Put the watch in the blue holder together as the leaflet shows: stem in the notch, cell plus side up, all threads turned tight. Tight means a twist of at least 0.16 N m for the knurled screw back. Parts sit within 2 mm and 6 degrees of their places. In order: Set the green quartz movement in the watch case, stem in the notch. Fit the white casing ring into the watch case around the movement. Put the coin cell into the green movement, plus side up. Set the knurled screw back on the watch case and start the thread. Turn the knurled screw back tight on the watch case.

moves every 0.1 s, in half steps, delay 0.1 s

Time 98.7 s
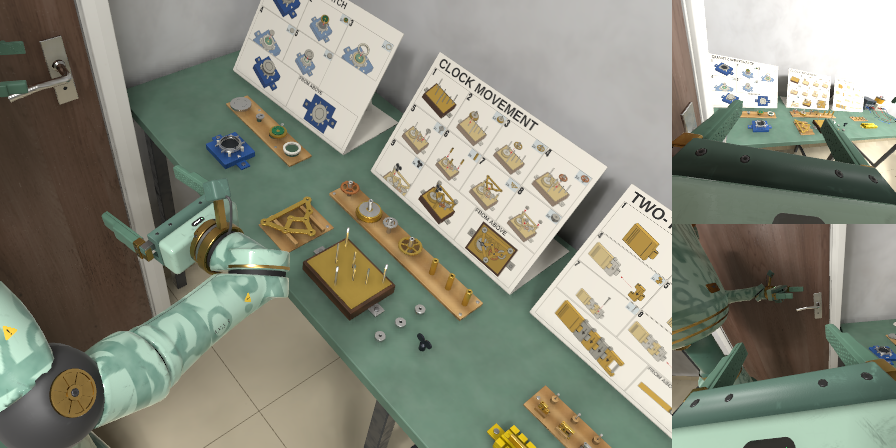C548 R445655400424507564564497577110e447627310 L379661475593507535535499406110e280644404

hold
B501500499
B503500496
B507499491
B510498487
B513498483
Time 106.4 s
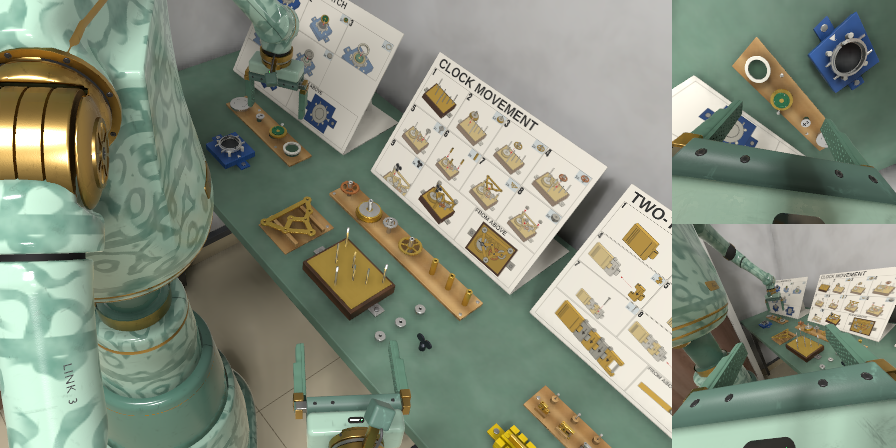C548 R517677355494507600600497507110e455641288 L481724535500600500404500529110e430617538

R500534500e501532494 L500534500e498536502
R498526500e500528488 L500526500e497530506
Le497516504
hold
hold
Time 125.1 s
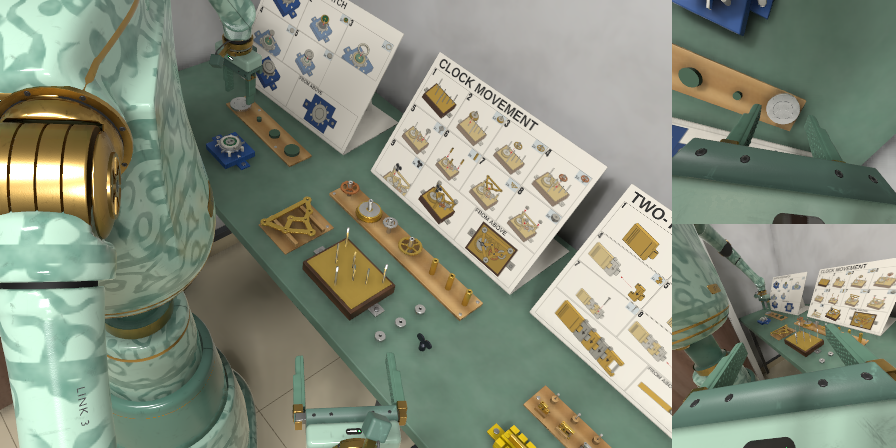C548 R517683355494507600600497507110e456649286 L458734560499600499425500566062e424618540

L502522500
L500526500
L500520500
L500510500
hold
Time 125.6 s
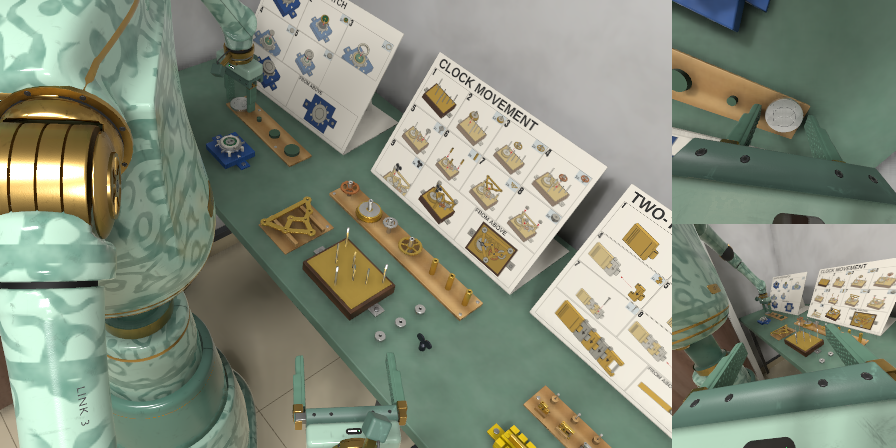C548 R517683355494507600600497507110e456649286 L458740560499600500425499566062e425624539

L500500500500502500480
hold
hold
hold
L500498500
L500486500
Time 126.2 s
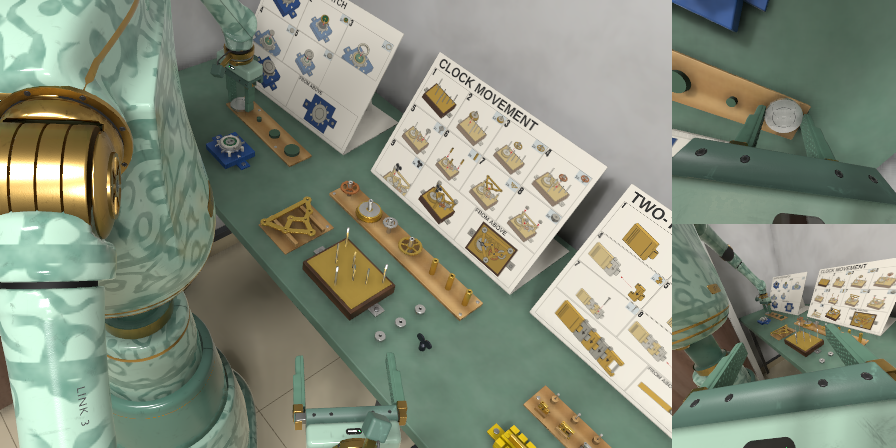C548 R517683355494507600600497507110e456649287 L458740560499600500426499567050e425625538

L500470500
L499456496500498500500
L498448486500492500500
L497462455500476500500
L497482425500460500500
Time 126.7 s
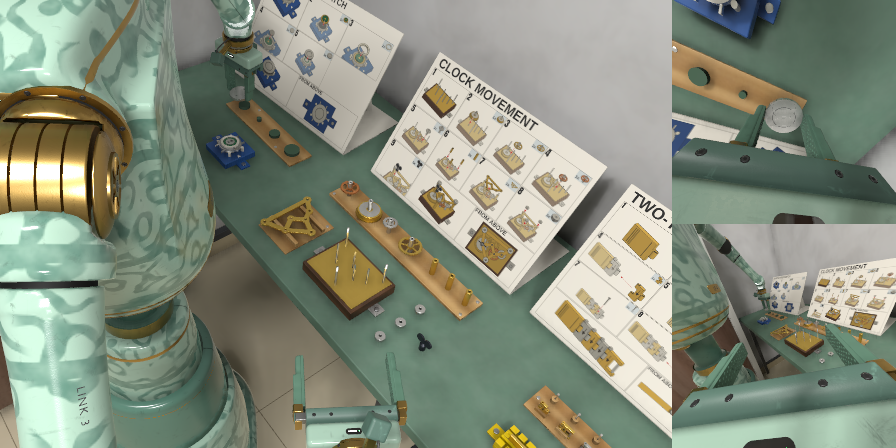C548 R517683355494507600600497507110e456649287 L458730558499600501422499563050e424615541

L496494404500450500500
L495498394498444500500
L494500392500442500500
L493500394500442498500
L497502413500452498500
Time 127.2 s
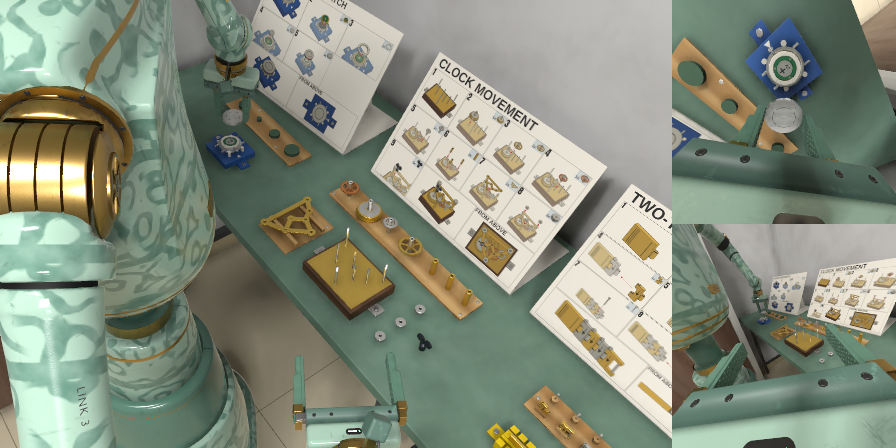C548 R517683355494507600600497507110e456649287 L456729530498600500402498518050e423611542

L497506435498464500500
L499510465498480500500
L499512490
L498508498500498500500
hold
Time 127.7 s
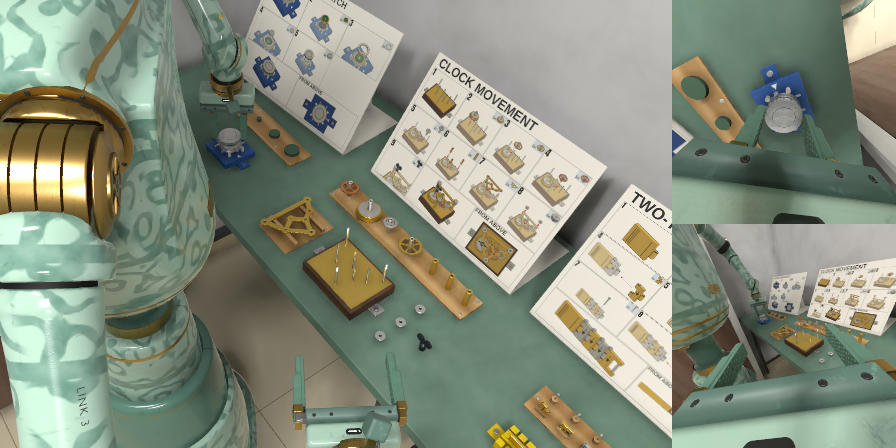C548 R517683355494507600600497507110e456649287 L456731519499600499400499496050e423616541

hold
hold
L500502502
L502506502
L502510500
L500514498
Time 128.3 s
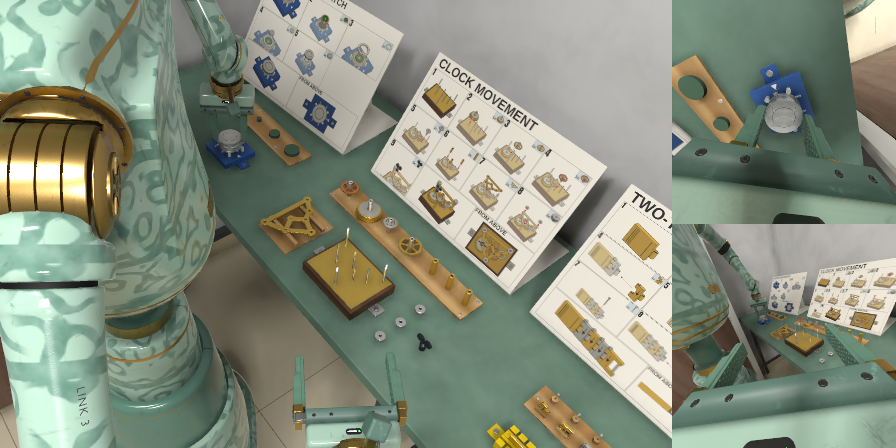C548 R517683355494507600600497507110e456649286 L456732519499600500400499496050e423617541

L500512500
L500506502500506500500e506506499
L500502500500536500500e508500501
L500500500500572500500
L500500500500596500500
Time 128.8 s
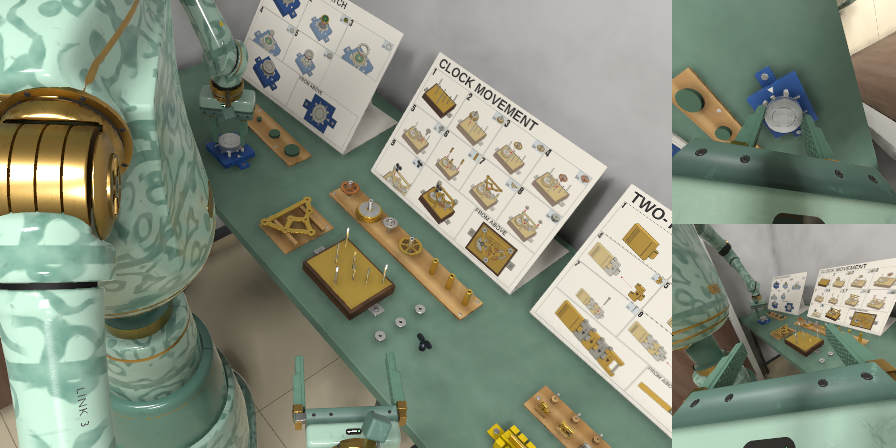C548 R517683355494507600600497507110e456649286 L456734519498600500401499515050e423619540

L500500500500608500500
L500500500500614500500
L500500500500614500500
L500500500500614500500
L500500500500616502500
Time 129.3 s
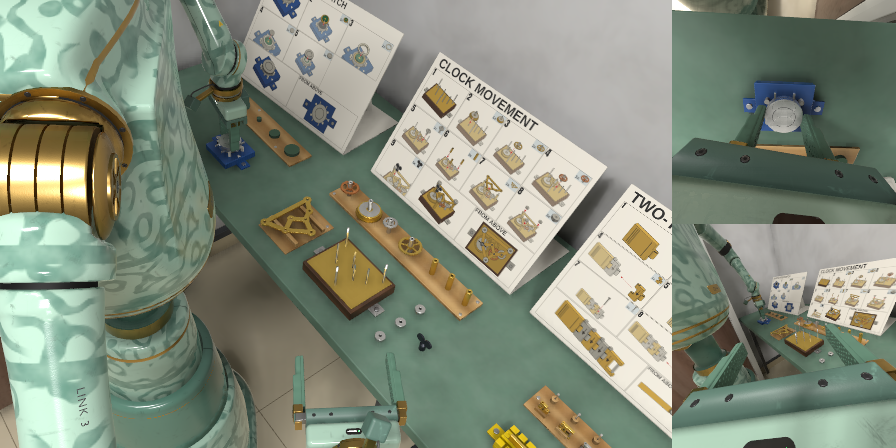C548 R517683355494507600600497507110e456649286 L456734519499600500464500593050e424618540

L500500500500616502500
L502502500500616500500
L502502500498614500500
L502502500498614500500
L502502500500616500500
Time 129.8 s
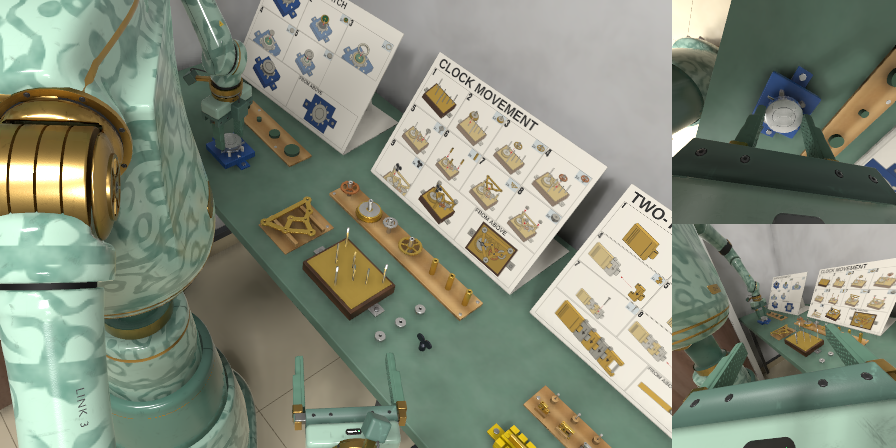C548 R517683355494507600600497507110e456649286 L456734519499600500567501574050e425618541

L502502500500614502500
L502502500500614502500
L502500498500614500500
L502500498500616500500
L502500498498616500500
